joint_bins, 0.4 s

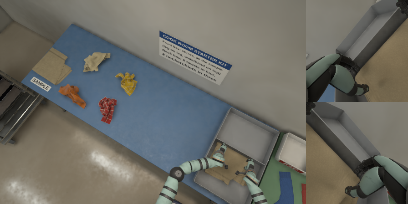R joints 84 41 -76 68 66 -62 78, 704 -144 71, 11 0 -99, 99 -1 11, 36, tips 13 15 105, 17 64 105, 3 63 105. L joints 88 28 -78 58 67 -62 76, 707 53 72, 11 0 -99, -99 7 -11, 37, tips 12 -15 105, 18 -65 105, 3 -63 105. Torso joints 219. Base. Camera 286 338 1707, 28 19 -94, 50 -86 -2

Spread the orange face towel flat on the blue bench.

136 145 134 154 152 108 121 112 128 128 128 129 127 128 128 128 128 135 148 135 161 146 108 128 115 128 128 128 128 128 128 128 128 128 128 128 128 128
